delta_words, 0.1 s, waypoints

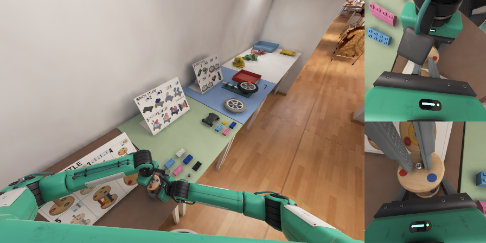R -151 784 272, -73 62 28, 36 0 93, 75. L -156 704 273, 0 100 1, -39 1 -92, 18. Base. Camera 1602, 0 71 70, 100 0 0

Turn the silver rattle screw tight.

R away 1 tipaway 0 close 10 L right 0 tipaway 0 B500500500
